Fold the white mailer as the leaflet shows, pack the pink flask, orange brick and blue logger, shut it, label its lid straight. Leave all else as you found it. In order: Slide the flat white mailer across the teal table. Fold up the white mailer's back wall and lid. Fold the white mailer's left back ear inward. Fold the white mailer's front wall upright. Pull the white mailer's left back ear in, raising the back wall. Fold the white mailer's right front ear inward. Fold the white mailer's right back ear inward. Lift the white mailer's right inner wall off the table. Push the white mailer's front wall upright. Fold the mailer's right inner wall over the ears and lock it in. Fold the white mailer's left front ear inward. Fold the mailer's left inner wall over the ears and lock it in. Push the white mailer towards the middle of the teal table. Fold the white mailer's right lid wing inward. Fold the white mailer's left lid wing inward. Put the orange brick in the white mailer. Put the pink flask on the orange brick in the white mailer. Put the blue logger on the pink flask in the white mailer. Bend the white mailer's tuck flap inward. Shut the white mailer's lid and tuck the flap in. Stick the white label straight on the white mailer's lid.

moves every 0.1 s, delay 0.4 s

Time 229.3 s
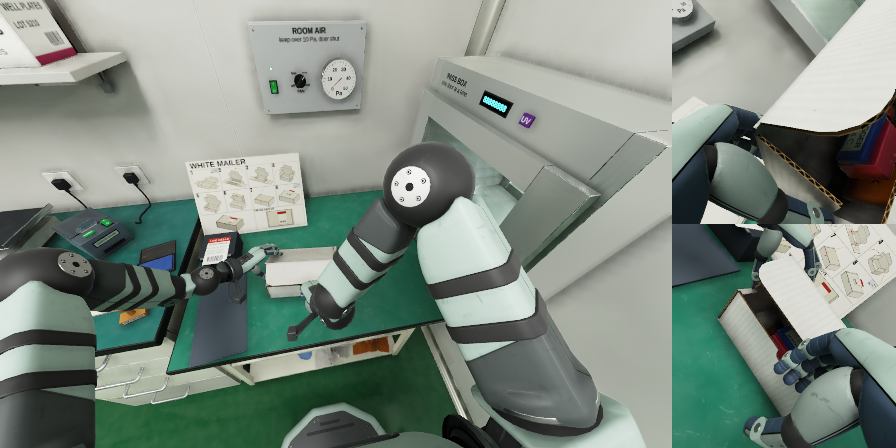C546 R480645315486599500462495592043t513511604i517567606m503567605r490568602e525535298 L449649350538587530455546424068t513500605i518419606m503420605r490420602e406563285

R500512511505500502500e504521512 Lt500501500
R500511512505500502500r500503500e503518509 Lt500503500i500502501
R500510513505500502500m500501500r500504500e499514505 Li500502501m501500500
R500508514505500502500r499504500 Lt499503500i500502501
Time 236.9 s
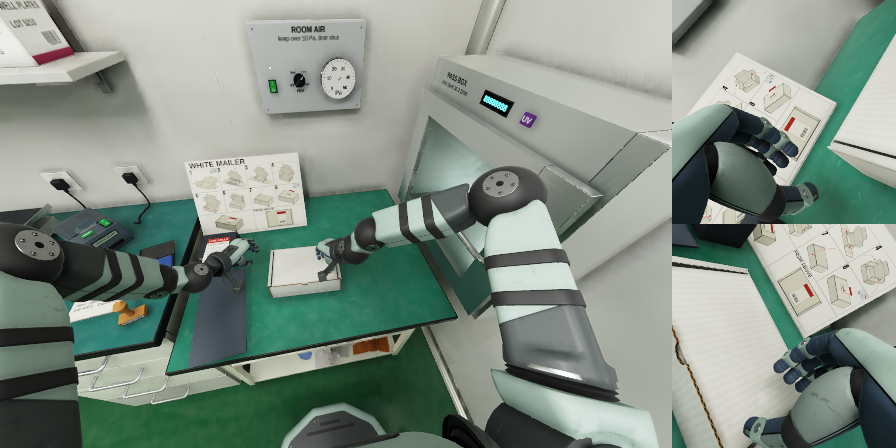C546 R493642347493600500445496584044t513511604i518568606m503568605r490568602e560549310 L432642353512590542476543413025t513479604i518442605m504442605r490441602e409549281

R520492515498492500500 L483493502515488499500
R520492515498492500500 L484493503515488499500
R518492514499493499500 L485494502513489499500
R511495508 L491496500508493499500
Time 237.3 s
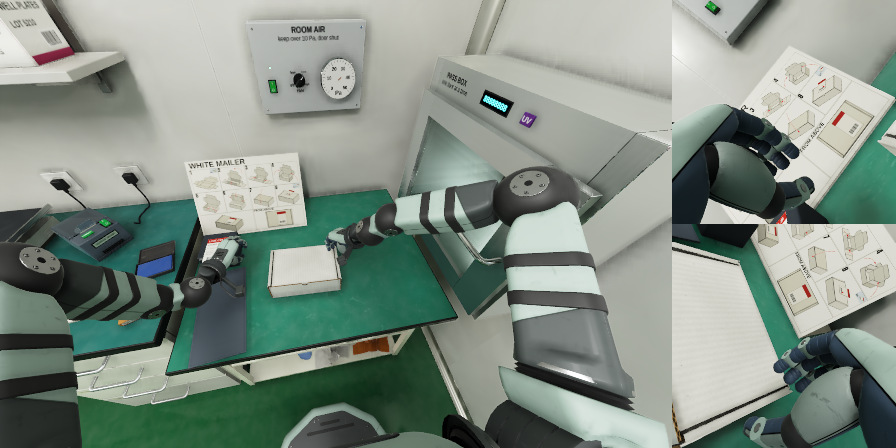C546 R501639354494600497436498577044t513511604i518568606m503568605r490568602e568548308 L425639355504579561492561422020t513476604i518444605m504443605r490442602e403556280

R504498502500499500500 L497498499
hold
hold
hold
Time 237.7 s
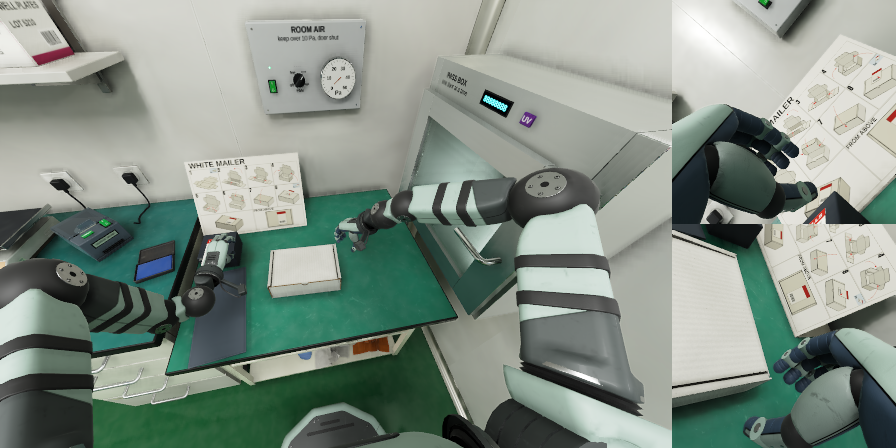C546 R509636360496600495428501569044t513511604i518568606m503568605r490568602e573548306 L417636357493566575505575434024t512479605i518443606m504443606r490442602e402566282

hold
R500499500
R500500500
hold
hold
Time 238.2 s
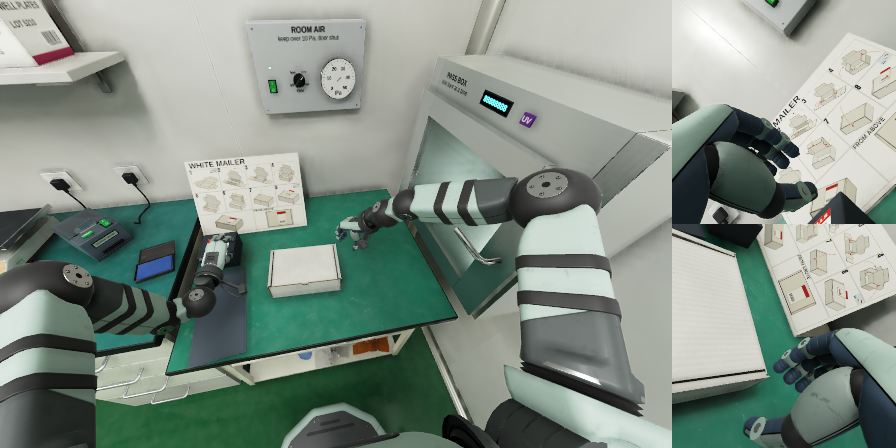C546 R509636360495600494428501569044t513511604i518568606m503568605r490568602e573548307 L417636357493565576506576436024t512479605i518443606m504443606r490442602e403568282

R500499499
hold
B496500505
B484498517
B472496531
B467496535
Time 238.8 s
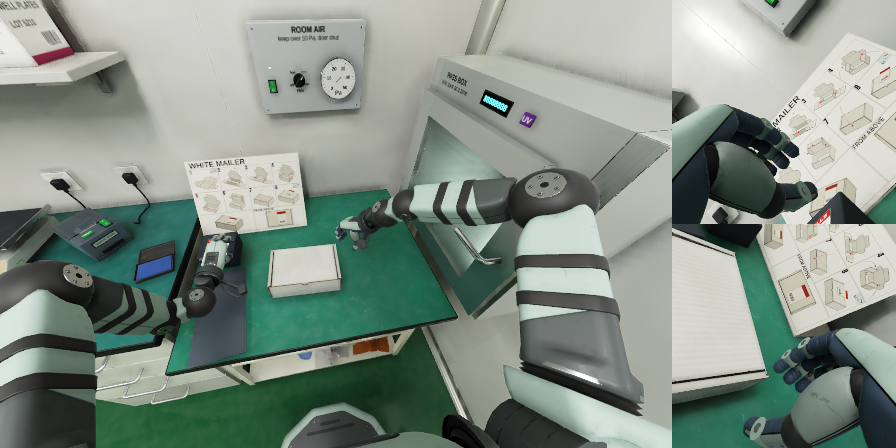C546 R509636361495600494428501569044t513511604i518568606m503568605r490568602e573548307 L417636357493565576506576435024t512479605i518443606m504443606r490442602e403568282

B475497526
hold
hold
hold
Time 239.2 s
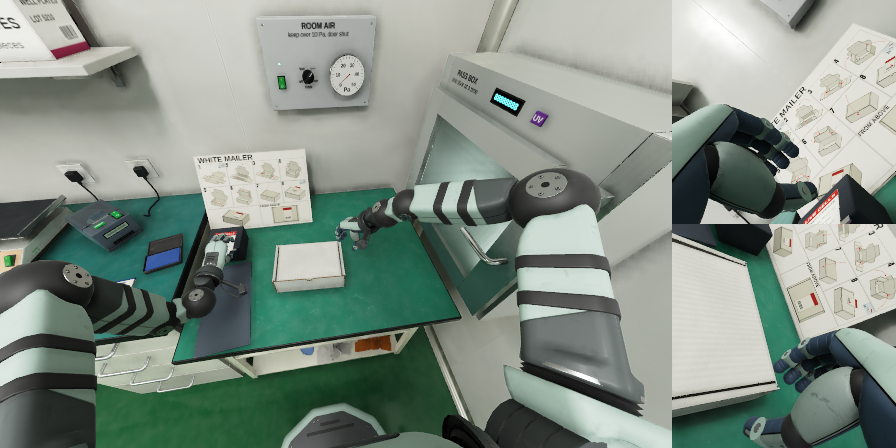C546 R509637359495600494428501569044t513511604i518568606m503568605r490568602e574548304 L417637355493565575506576435024t512479605i518442606m504443606r490442602e403567280

hold
hold
hold
hold
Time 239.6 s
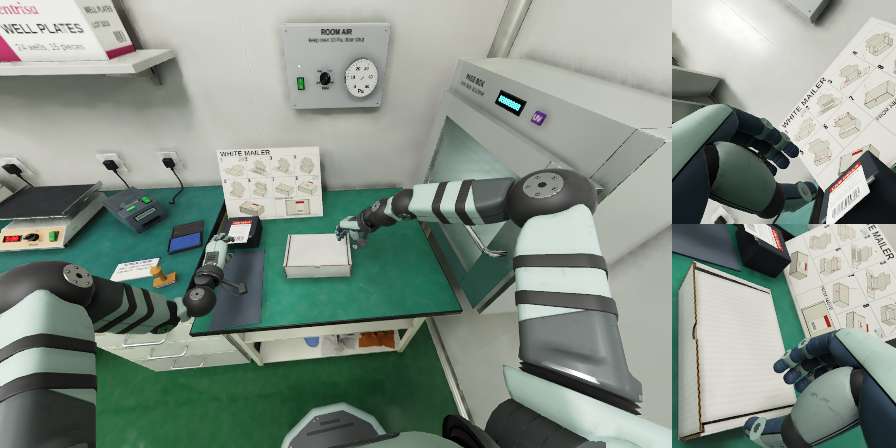C545 R509636362495600495428500569044t513511604i518568606m503568605r490568602e572549310 L417635358493564576506577436024t512479605i518442606m504443606r490442602e402568285

hold
hold
hold
L498504501
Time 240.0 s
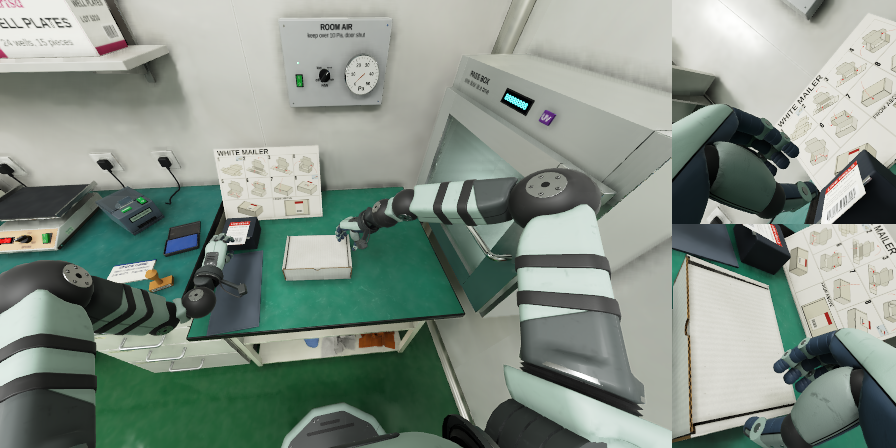C546 R509636360495600495428500569044t513511604i518568606m503568605r490568602e573548307 L417636357493565576506576436024t512479605i518442606m504443606r490442602e403568282

L494510505
L489520511
L485528517
L485531521
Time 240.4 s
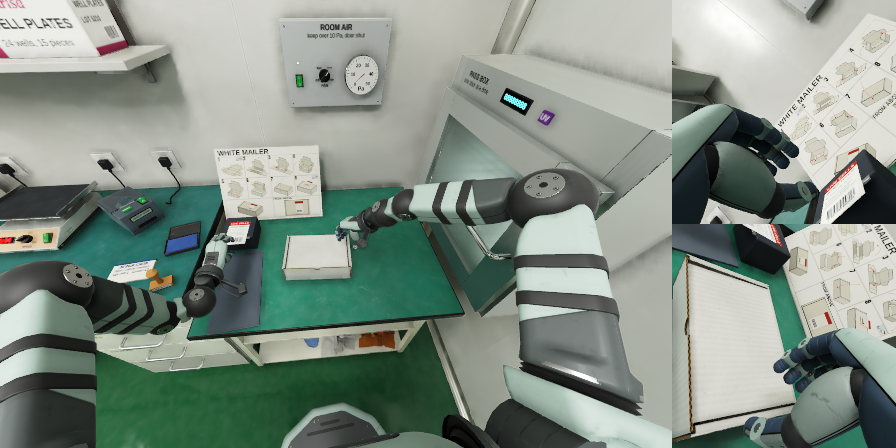C546 R509637361495600494428501569044t513511604i518568606m503568605r490568602e573548306 L417636357493565576506576435024t512479605i518442606m504443606r490442602e403568282

L486528522500499500500
L490519520
L494511517
L497505515
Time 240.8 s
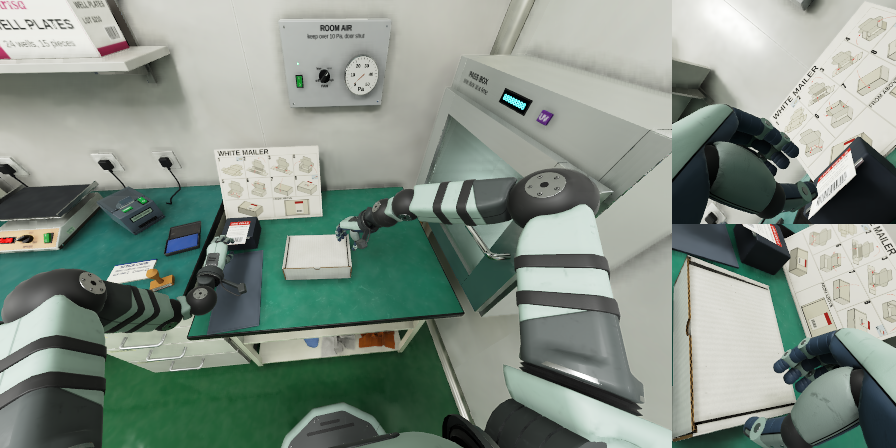C546 R509636361495600495428500569044t513511604i518568606m503568605r490568602e573548307 L413644362493565576506576436024t512479605i518442606m504443606r490442602e403575283

L499501514
L500499513
L500499511
L500499506
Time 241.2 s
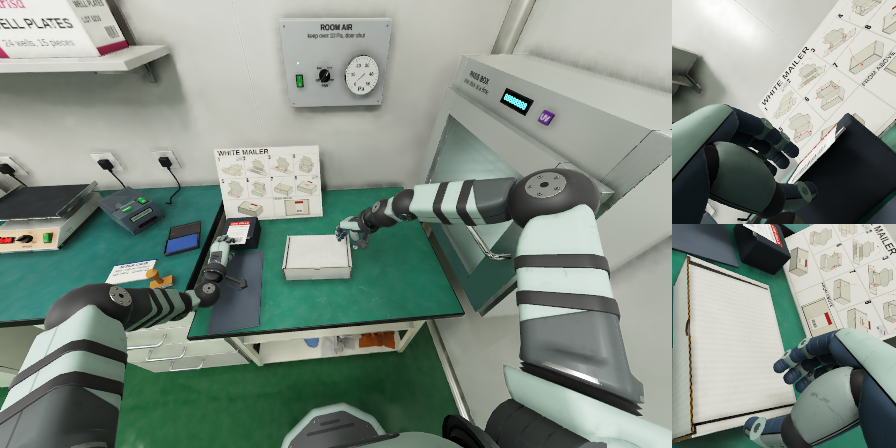C546 R509636361495600494428501569044t513511604i518568606m503568605r490568602e573548306 L408654371493565576506576436024t512479605i518442606m504443606r490442602e405586283

hold
hold
hold
R501499499 L500498499t500494500i500504500m500504500r500504500
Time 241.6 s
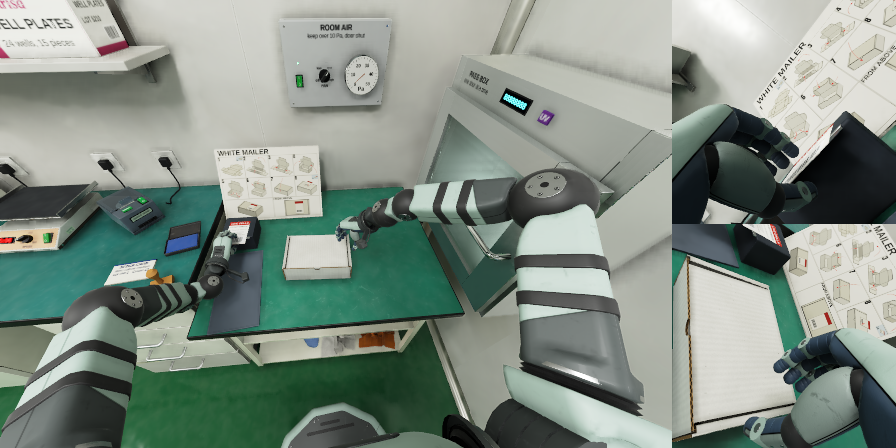C546 R509636361495600494428500569044t513511604i518568606m503568605r490568602e573548307 L407655377493565576506576436024t512479605i518442606m504443606r490442602e407589284

R502499499 Lt500493500i500506500m500506500r500506500
R503499500 L500498499t500493500i500506500
R504499500 L501497498t500493500i500506500m500506500r500506500
R505499500 Lt500494500i500506500m500506500r500506500
R505499500 Lt500494500i500506500m500506500r500506500
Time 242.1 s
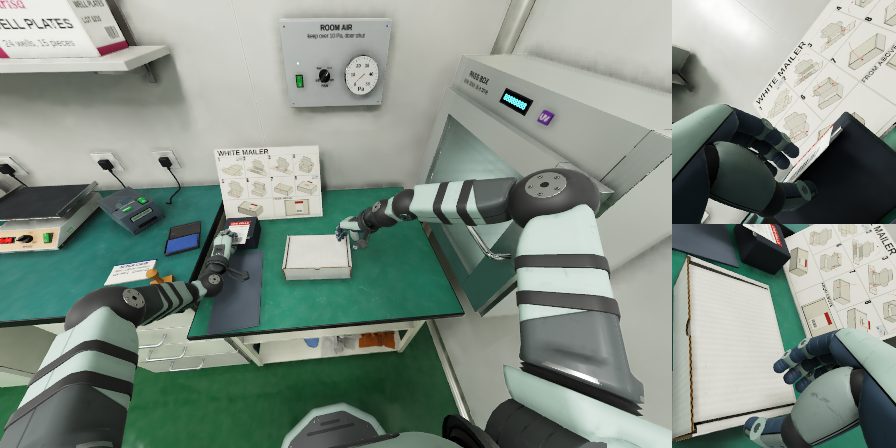C546 R509636361495600494428501569044t513511604i518568606m503568605r490568602e573548307 L407654378492565576506576436020t512477605i518444606m504444606r490443602e408589284

R505500500 L500497499t500493499i500507499m500506499r500506500
R505500500 Lt500497499i500504499m500501499r500506500
R505500500 L500498499t501493497m500502498r500506500
R505499501 L501498498t501493497i499504498m500502498r500503499
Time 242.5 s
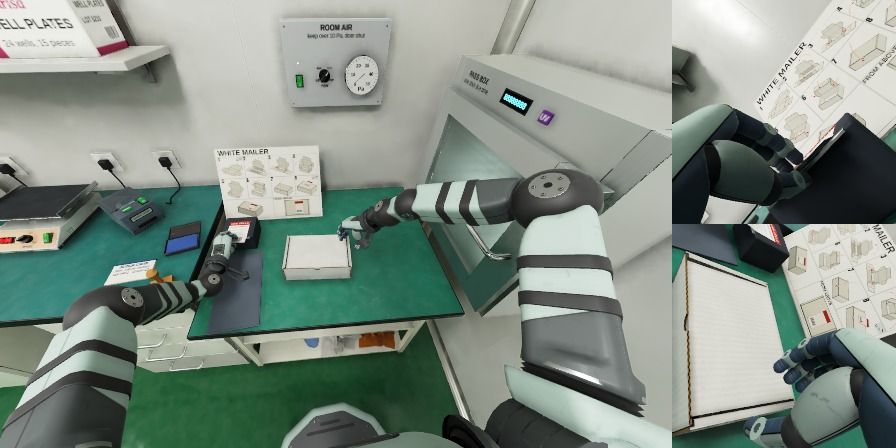C546 R510636361495600494428500569044t513511604i518568606m503568605r490568602e574548306 L407654378492565576506576436005t513469605i518452606m504452606r490451603e407588284

R504499501 L500497498t501492497m500503499
R504499500 L500497498r500503498
R505499499 L501494497m500502500
R505498499 L501491497r500502499
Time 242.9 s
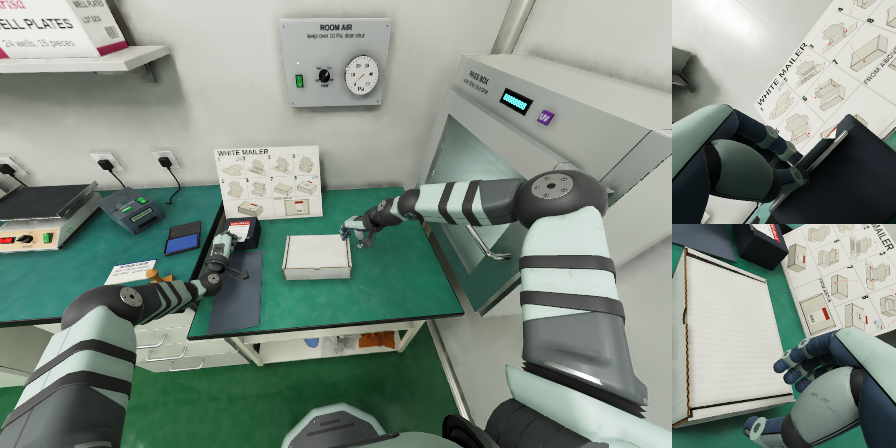C546 R512636362495600494428501569044t513511604i518568606m503568605r490568602e575548306 L407653378492565576506576436000t513466604i518454606m504454605r489456603e407588284

R505499500 L501488497t500494498
R505499500 L500484499
R504500500 L500482499
R504499501 L500479499
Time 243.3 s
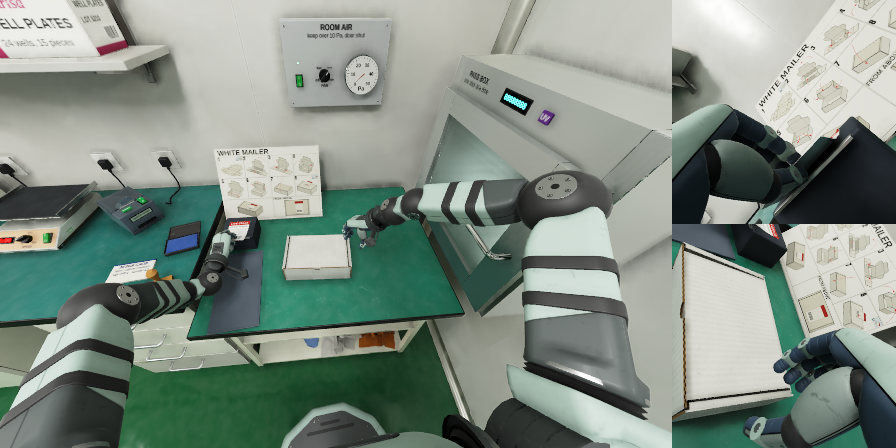C546 R514636362495600494428501569044t513511604i518568606m503568605r490568602e576548305 L408652378492565576506576436000t513465604i517454605m503455605r489457602e407586284

R505499501 L500472498e492479497
R505499500 L501467496e489475493
R505500499 L504464489
R505499500 L507465481
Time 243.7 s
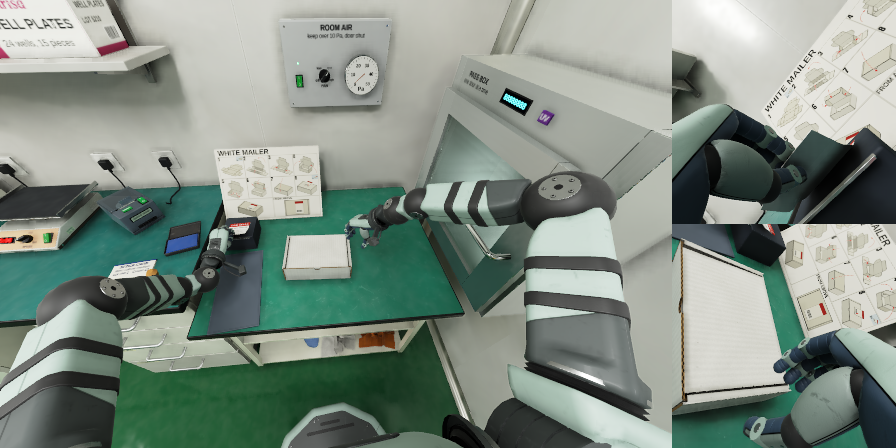C546 R516636363495600494428500569044t513511604i518568606m503568605r490568602e577548305 L407645378492565576506576436000t513464604i517454605m503455605r489458602e405581284

R505498501 L512470471
R505499500 L517479463
R505500500 L523487464
R504500500 L530491470500501500500
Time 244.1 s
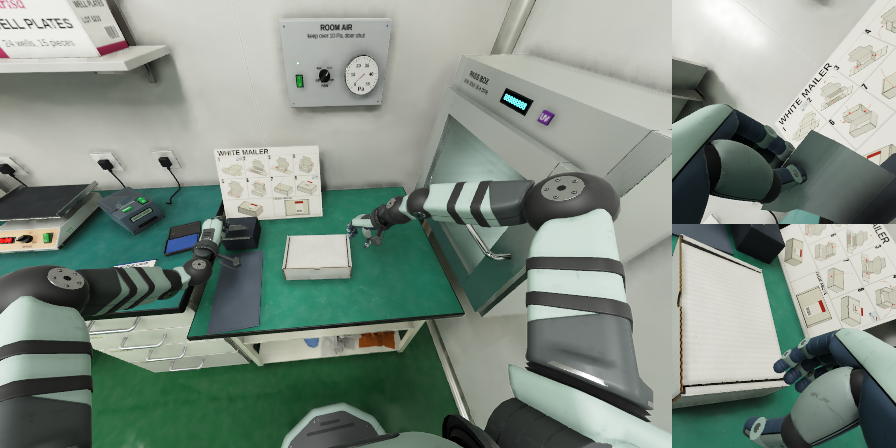C546 R518636363495600494428501569044t513511604i518568606m503568605r490568602e578549305 L408631375492565576506576436000t513464604i517454605m503455605r489458602e401569281

R505500500 L539495481499502501500
R505500501 L545499493498502501500
R505499501 L550500500e517503514
R505499500 L552501503498502500500
